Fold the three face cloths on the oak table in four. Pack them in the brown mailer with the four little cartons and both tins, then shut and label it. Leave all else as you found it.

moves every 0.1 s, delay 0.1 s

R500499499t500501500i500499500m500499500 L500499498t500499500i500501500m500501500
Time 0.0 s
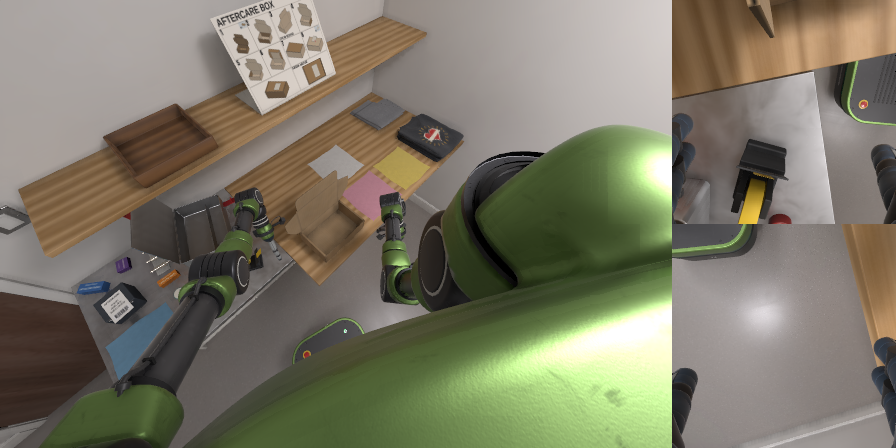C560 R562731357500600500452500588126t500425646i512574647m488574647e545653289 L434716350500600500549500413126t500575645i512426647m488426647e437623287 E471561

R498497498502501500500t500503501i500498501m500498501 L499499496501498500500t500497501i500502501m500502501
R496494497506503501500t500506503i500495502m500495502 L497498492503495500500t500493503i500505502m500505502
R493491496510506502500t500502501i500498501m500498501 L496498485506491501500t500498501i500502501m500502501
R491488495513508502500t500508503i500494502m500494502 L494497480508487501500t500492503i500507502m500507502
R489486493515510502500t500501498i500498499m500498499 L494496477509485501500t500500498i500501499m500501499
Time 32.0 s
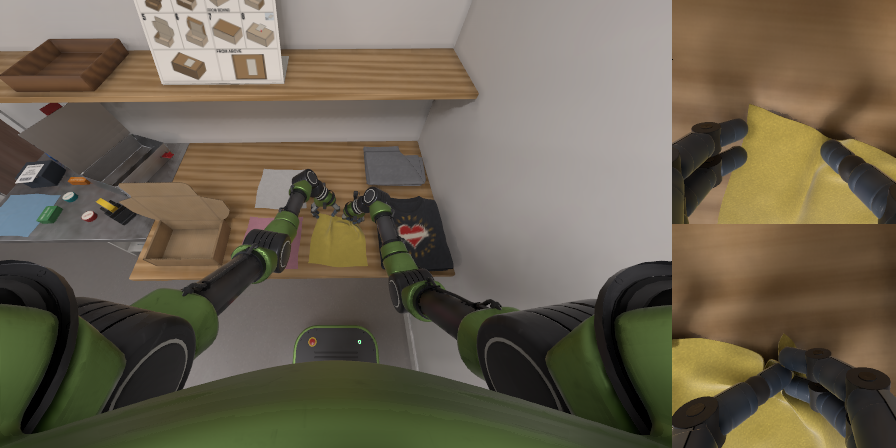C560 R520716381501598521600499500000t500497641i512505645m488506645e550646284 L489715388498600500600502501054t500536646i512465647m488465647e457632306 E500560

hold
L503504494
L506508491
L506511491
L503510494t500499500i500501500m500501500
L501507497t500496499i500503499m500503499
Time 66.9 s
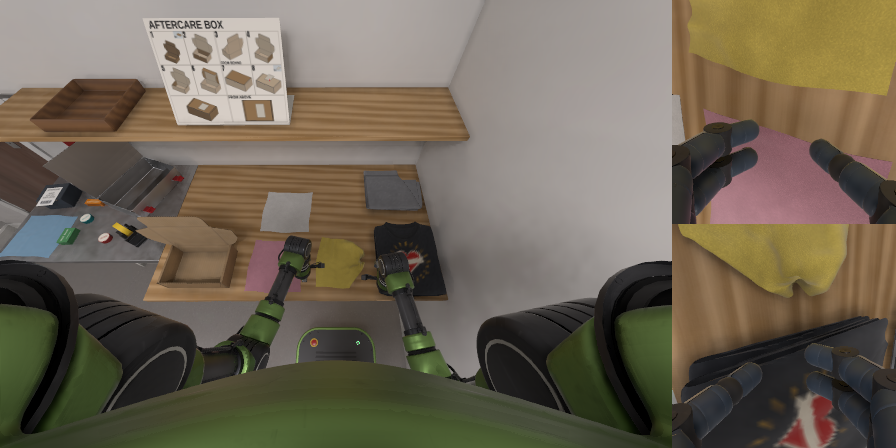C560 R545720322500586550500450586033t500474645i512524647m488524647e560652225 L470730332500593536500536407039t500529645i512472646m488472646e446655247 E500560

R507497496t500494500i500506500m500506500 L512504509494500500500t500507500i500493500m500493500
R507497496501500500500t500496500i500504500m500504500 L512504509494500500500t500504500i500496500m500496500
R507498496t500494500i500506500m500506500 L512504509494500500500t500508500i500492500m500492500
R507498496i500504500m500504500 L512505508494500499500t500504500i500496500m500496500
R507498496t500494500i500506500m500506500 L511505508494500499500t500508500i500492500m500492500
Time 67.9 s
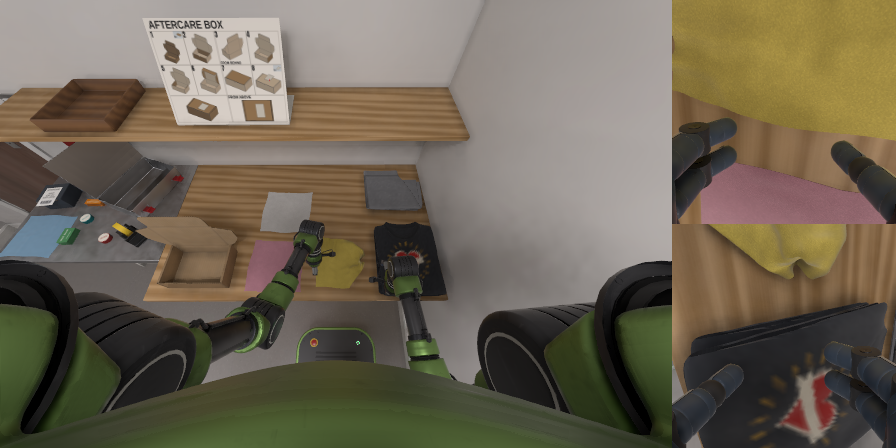C560 R552719319500586551500449586062t500460645i512539647m488539647e558651220 L480735340500598518500518402072t500545645i512456646m488456646e454651271 E500560

R507498496t500494500i500506500m500506500 L510508507494500500500t500507500i500493500m500493500
R506498497t500496500i500504500m500504500 L510509507494500500500t500503500i500497500m500497500
R506497497t500494500i500506500m500506500 L510509507494500500500t500506500i500494500m500493500
R506497497t500497500i500504500m500504500 L510509507495500500500t500503500i500497500m500497500
R507497496t500494500i500506500m500506500 L510510507495500500500t500506500i500493500m500493500
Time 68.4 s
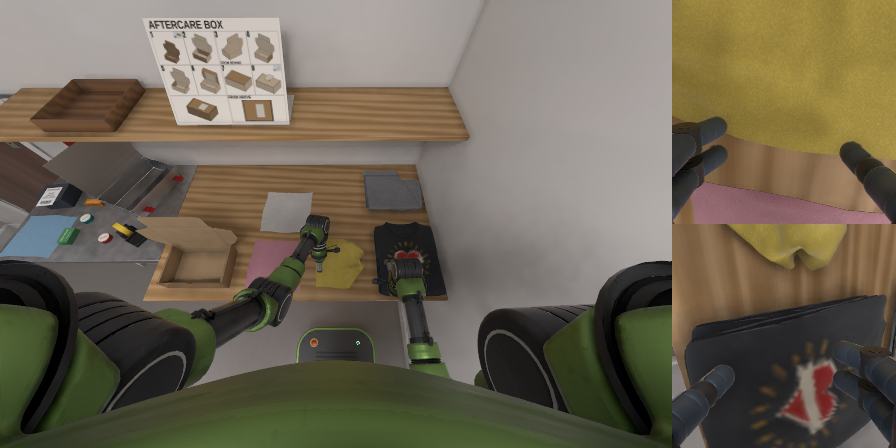C560 R554718318500586552500448586074t500453645i512545647m488545647e557651218 L484739343500600509500509400084t500551645i512450646m488450646e458648281 E500560

R507498496501500500500t500496500i500504500m500504500 L509510506494500500500t500503500i500497500m500497500
R507498496t500494500i500506500m500506500 L507508505495500499500t500505500i500495500m500495500
R507498496i500504500m500504500 L506506503496500499500
R506498496t500494500i500506500m500506500 L503508501
R506498496t500496500 L501510500
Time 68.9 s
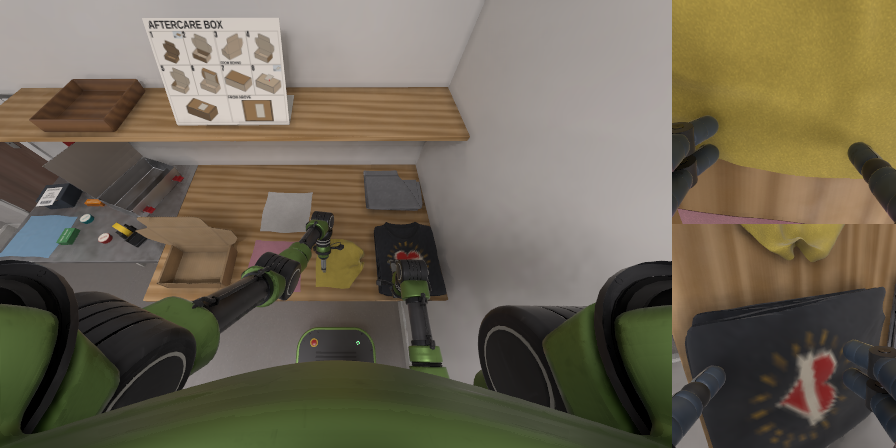C560 R558717316500585552500448585090t500446645i512553647m488553647e555650216 L488743346500600501499501400098t500558646i512443647m488443646e464638296 E500560

R505498497t500496500i500505500m500505500 L500511500
R504498498 L499508499
Rt500498500
R501499499
hold
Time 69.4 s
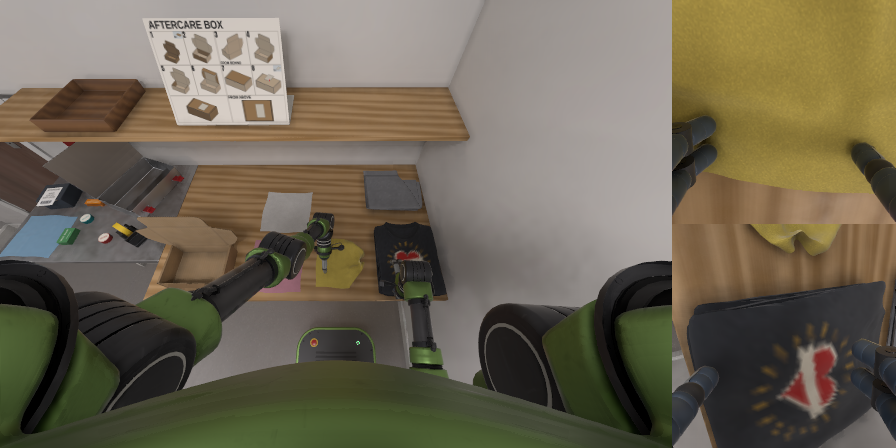C560 R560717316500585553500447585099t500442646i512558647m488558647e554650216 L489747346500600501499501400100t500559645i512442646m488443646e467632304 E500560

hold
hold
L500502496500496500500
L502502493500492500500i500499500
L503502490500488500500
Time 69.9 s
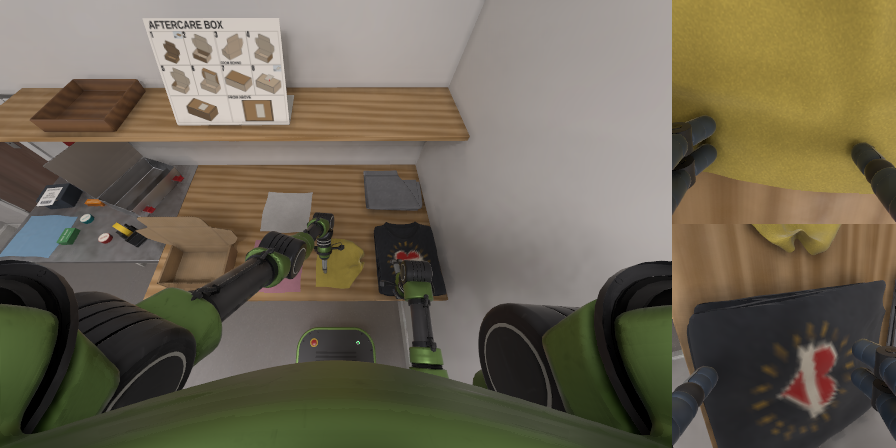C560 R560717316500585553500447585100t500441646i512558647m488558647e554650216 L489747346500600501502501400100t500560645i512442646m488442646e467632304 E500560

L504502487500486500500m500500501
L504502486500485500500
L505502485500483500500i500501501
L505502485500482500500
L506502484500481500500t500500501i500502501m500503501
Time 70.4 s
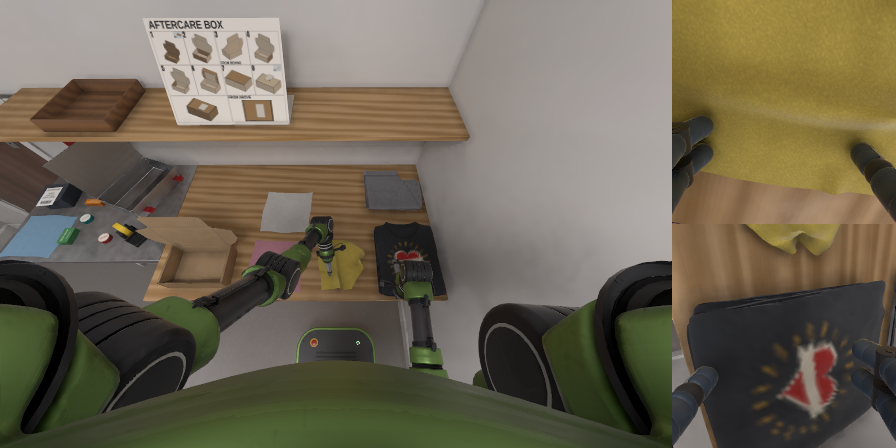C560 R560717316500585553500447585100t500441646i512558647m488558647e554650216 L491747342500600501523501403102t500559645i512440646m488439647e463640294 E500560

L506502484500480500500m500503501
L507502483500479500500i500503500m500504500
L507503483500478500500t500497500i500502500m500502500
L508503482500477500500t500493500i500504500m500504500
L508503482500477500500t500489500i500507501m500506501
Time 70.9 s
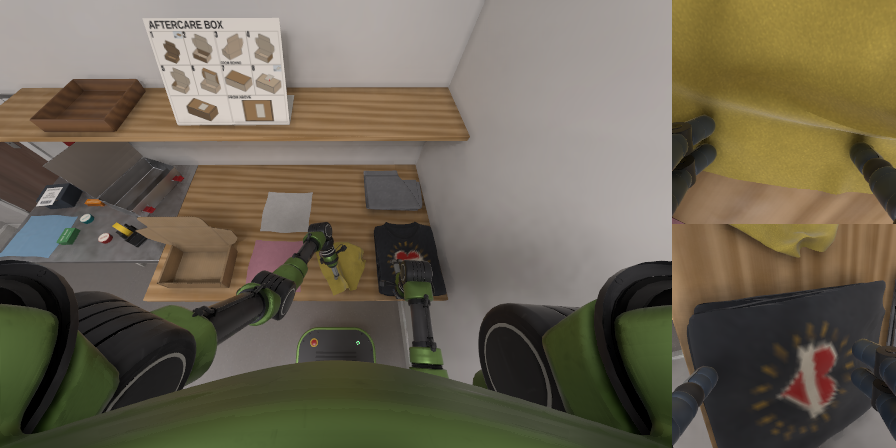C560 R560717316500585552500448585100t500441646i512558647m488558647e554650216 L495747337499600500551501414099t500558646i512442647m488442647e460646283 E500560

L508503482501477500500t500492501i500506501
L507503482501477500500t500495500m500505500
L507503481500476500500i500504500m500505500
L507504481500476500500
L508503481500477500500i500504500m500503500
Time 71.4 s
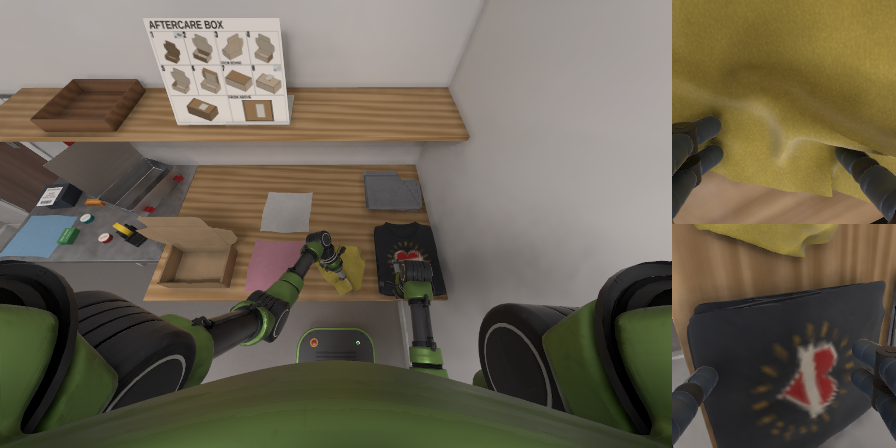C560 R560717316500585552500448585100t500441646i512558647m488558647e554650216 L499746330499600500580501440083t500547646i512447647m488447647e455652269 E500560

L508503482500478500500t500501500i500504500
L507503482500478500500
L507503483500479500500
L506503483500479500500t500501500m500502500
L506503484500481500500i500502500
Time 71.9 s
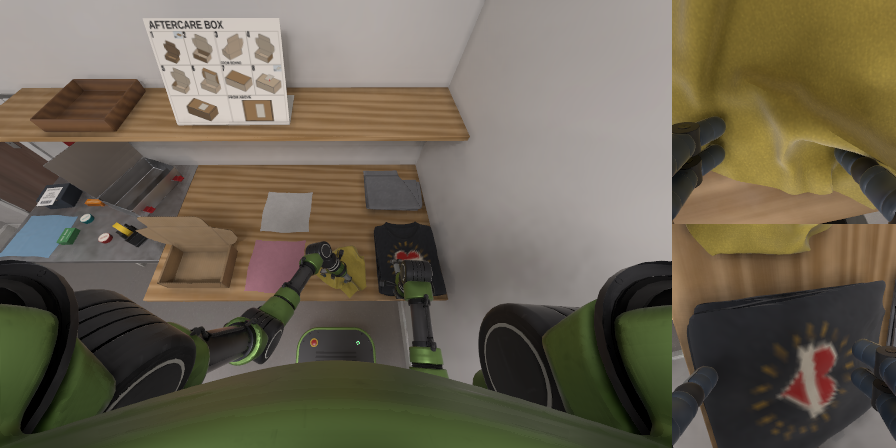C560 R560717316500585553500447585100t500441646i512558647m488558647e554650216 L502747324499600500594501465081t500547645i512449647m488448647e452654261 E500560

L506503485500482500500
L505503485500483500500m500502500
L505503486500484500500t500501500i500502500
L504503487500486500500m500502500
L504503489500488500500t500500501m500502500
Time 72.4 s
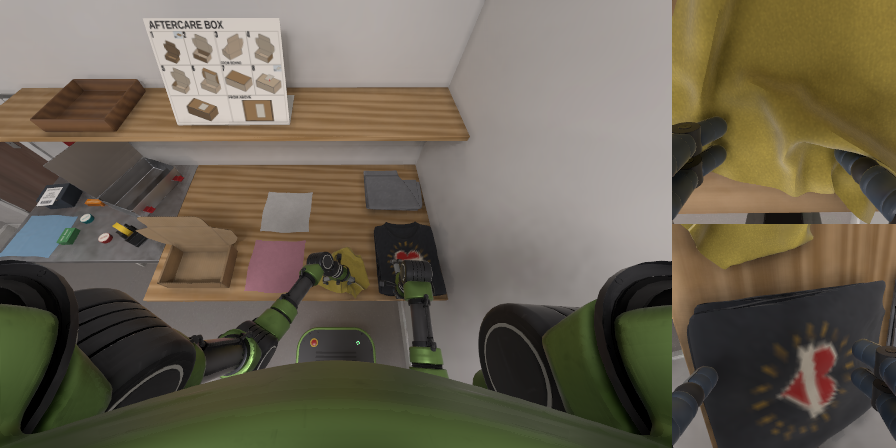C560 R560717316500585553500447585100t500441646i512558647m488558647e554650216 L505747319499600500600501493079t500546645i512451646m488450646e449655252 E500560

hold
Li500502500m500502500
hold
L499503496t500501500
Lm500502500
L499501496
L499491496499501501500t500503500i500499501m500500501
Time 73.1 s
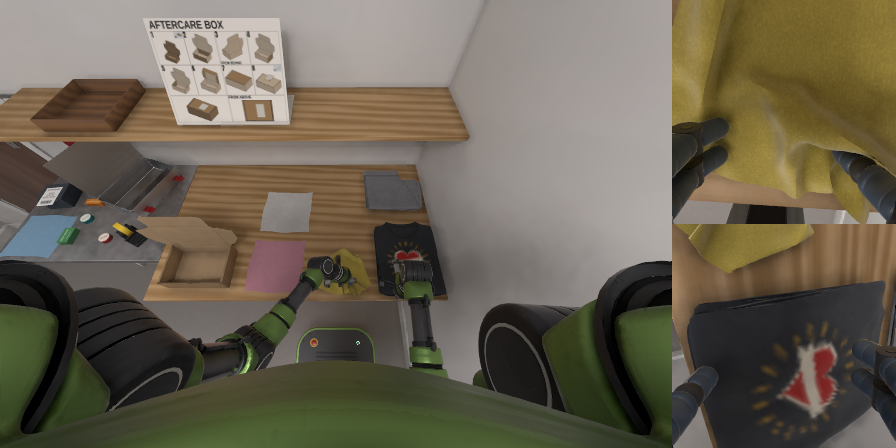C560 R560717316500585553500447585100t500441646i512558647m488558647e554650216 L505747318500600500600500499077t500545646i512452646m488451646e448655250 E500560

L498478497500503500500t500504500i500499500
L497471498502507500500t500510500i500493500m500493500
L495472498505511501500t500505500i500497500m500497500
L493477496507514502500t500507500i500494500m500495500
L491481496509515503500t500503500i500497500
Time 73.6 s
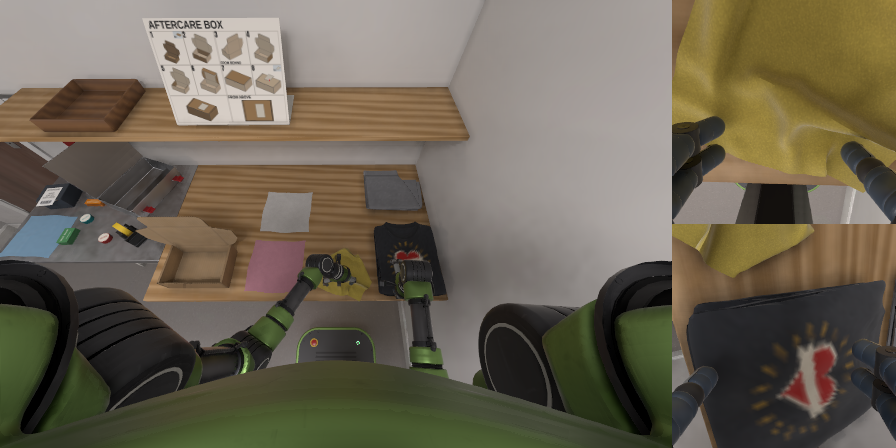C560 R560717316500585552500448585100t500441646i512558647m488558647e554650216 L504739317500600502600501492088t500553646i512448647m488448647e445655246 E500560

L490484495510516503500
L489487495510517503500
L487489494510517503500
L486491494509517503500i500501500
L485493493509516503500t500496500i500503500m500502500
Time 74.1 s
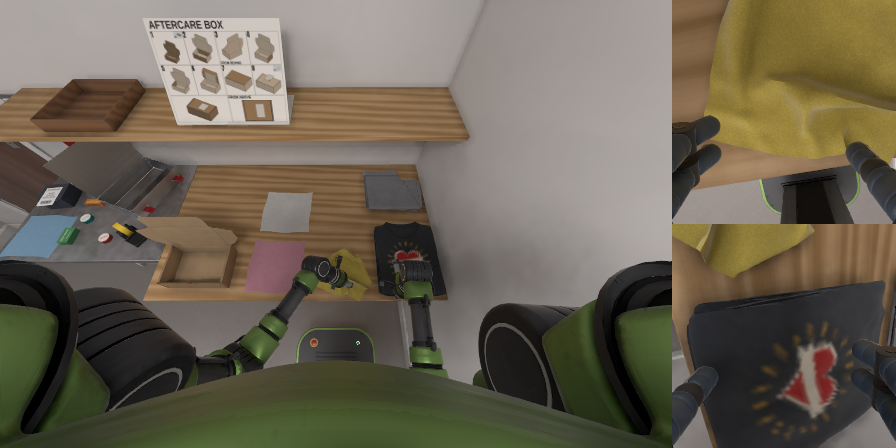C560 R560717316500585552500448585100t500441646i512558647m488558647e554650216 L500732315498598517595507469093t500556646i512445647m488445647e441655239 E500560

L485494494510516503500t500501500i500501500m500499500
L485496493510516503500t500497500i500503500m500502500
L485496493510517504500t500501500i500499500m500500499
L485497494509516506500
L485498493507516508500
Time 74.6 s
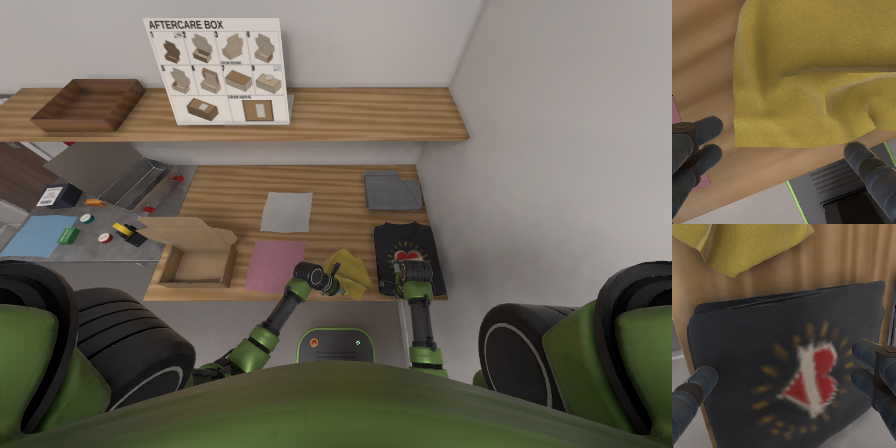C560 R560717316500585553500447585100t500441646i512558647m488558647e554650216 L494729313500595532584518448090t500554646i512447647m488446647e437653232 E500560

L485499494507516509500
L485499493507516510500
L484499493507516510500m500500501
L484499492507515510500
L483499492506515509500
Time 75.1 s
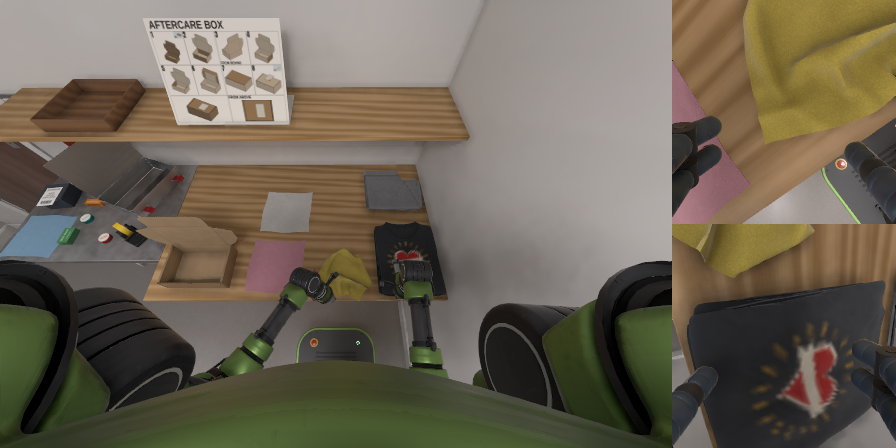C560 R560717316500585553500447585100t500441646i512558647m488558647e554650216 L486729310497590544563536431092t500555646i512446647m488446646e433652226 E500560

L483499492507515509500m500501500
L482499491507516510500
L482499491507516510500
L481500491506516510500
L481500491506515510500
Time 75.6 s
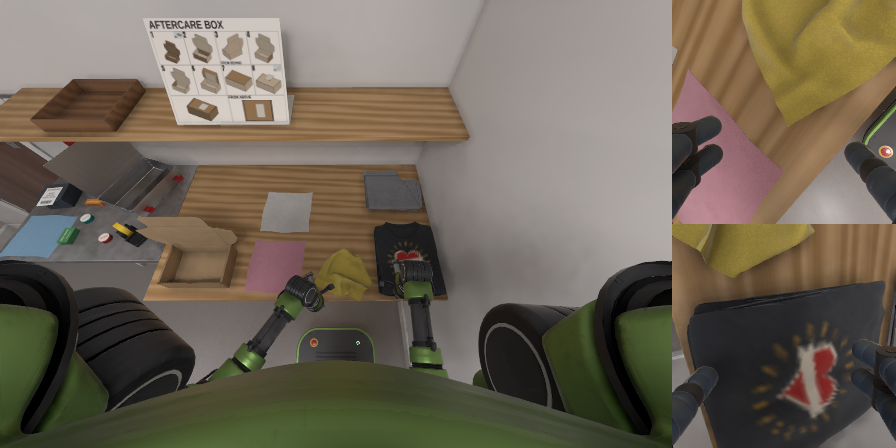C560 R560717316500585553500447585100t500441646i512558647m488558647e554650216 L478728307496584554540551424091t500555646i512446647m488447647e429649220 E500560

L480500490507515510500t500497500i500503500m500503500
L480499490507515509500t500501500i500501500m500500499
L479500490507516509500t500500499m500499500
L479500491507515509500t500501500m500499500
L482500492506513508500
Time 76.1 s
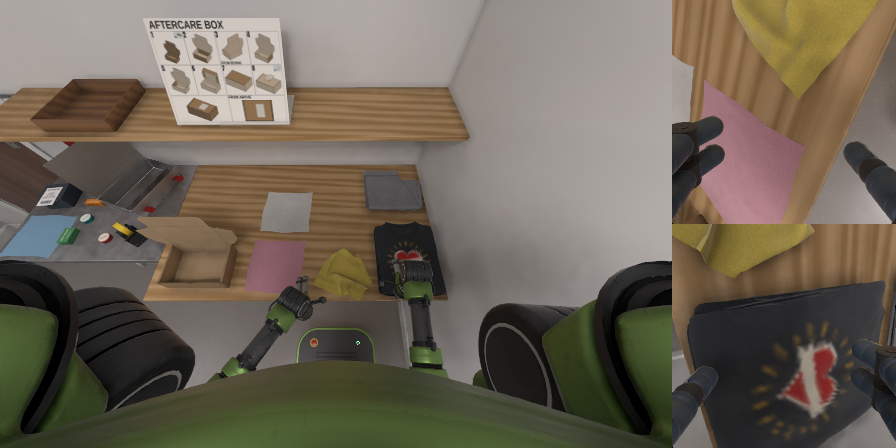C560 R560717316500585553500447585100t500441646i512558647m488558647e554650216 L470728304498578563513562423090t500554645i512447647m488447646e424646212 E500560

L487500493504510507500
L492500495503506504500
hold
hold
L500500500
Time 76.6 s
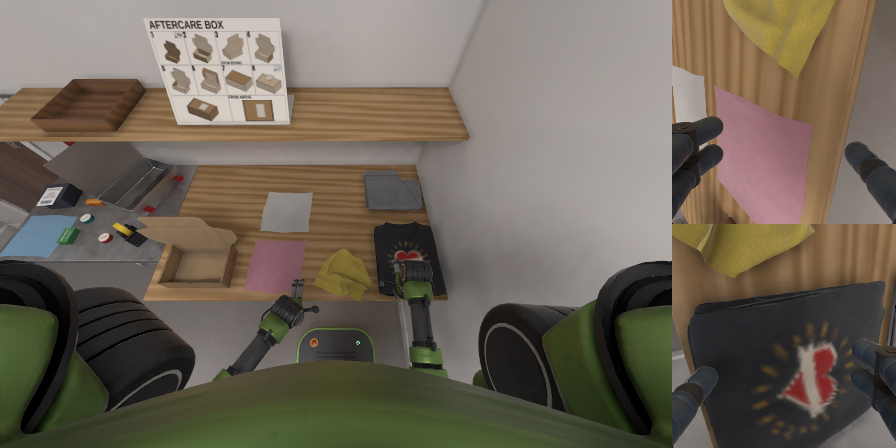C560 R560717316500585553500447585100t500441646i512558647m488558647e555650217 L465728302501574567500567426090t500555646i512447647m488447646e422644209 E500560

hold
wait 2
R495500495502500500500t500502500i500499500 L502502501499500500500
R489501489503500500500t500507501i500496501m500496501 L504505502t500501500i500498500m500499500
R481503482504500500500t500504500i500496500m500496500 L507508503498500500500
R477505478504500501500t500504500 L509510503498500500500i500498500m500498500
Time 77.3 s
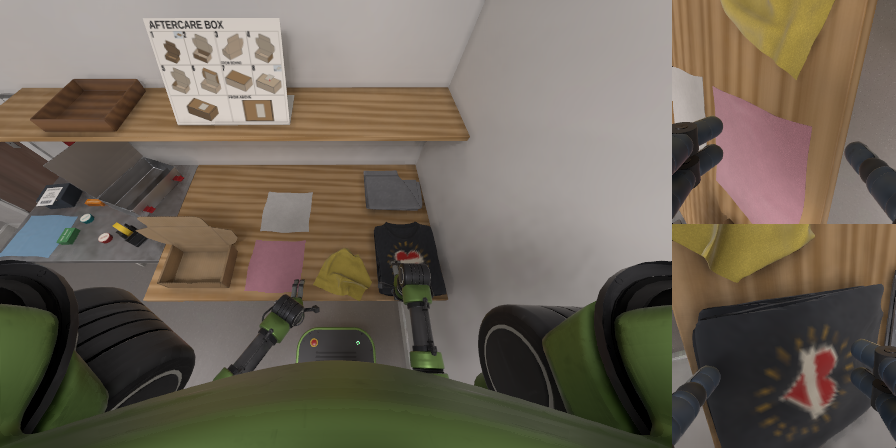C560 R558717314501584554500446584095t500444646i512556647m488557647e555649214 L466729302500575566500566425091t500555646i512447647m488447647e423644210 E500560

R475506478505500501500t500503499i500497499m500498499 L509511503498500500500t500501500
R475508479506500501500t500504499i500497499m500497499 L509511503498500500500t500502500i500498500m500498500
R475510480506500500500t500504500i500496500m500496500 L510511504497500500500
R476511482505500500500t500505500i500495500m500495500 L510511504i500498500m500498500
R477512485505500500500t500505500i500495500m500495500 L510512504497500500500
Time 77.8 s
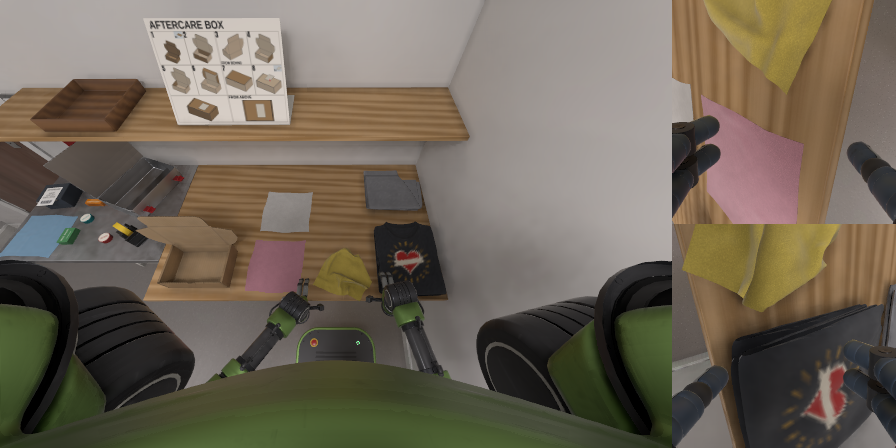C560 R546721305501579561500439579083t500451645i512550647m488551647e569644205 L470734304500577564500564423095t500557646i512444647m488444647e425647217 E500560

R478512489505500501500t500505500i500495500m500495500 L509512504t500502500i500498500m500498500
R479514492505499501500t500504500i500495500m500495500 L509512504497500500500i500499500
R479514495505499501500t500504500i500495500m500495500 L509511504i500498500
R480516497i500495500m500495500 L509511504497500500500m500499500
R480517498502500500500t500504500i500498500m500498500 L510511504t500502500i500498500m500498500
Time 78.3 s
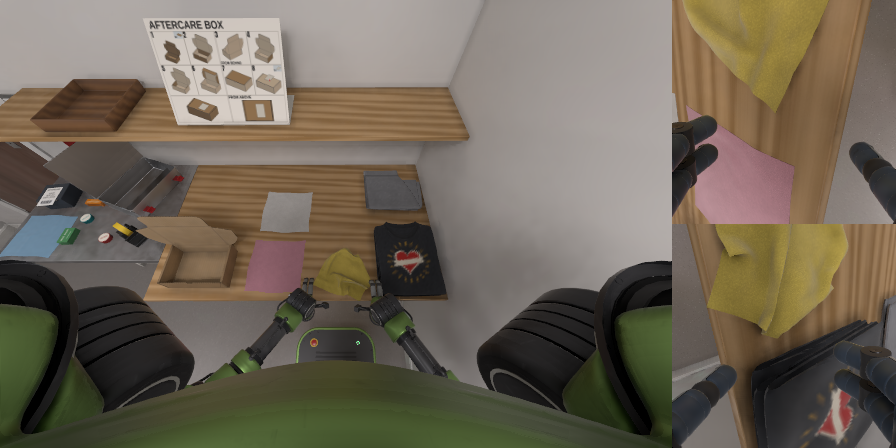C560 R537726302500575567500433575071t500456645i512544647m488544647e579644208 L474739305500579561500561421099t500559646i512443647m488443647e427649221 E500560

R481520499501500500500t500512499i500492500m500492500 L510512504497500500500
R481522500502500500500t500504500i500495500m500495500 L510512503m500498500
R483525500t500506500i500494500m500494500 L509512503497500500500i500499500
R483526500t500499501i500498500 L509511503t500501500i500498500m500498500
R484528499501499501500 L509511504497500500500
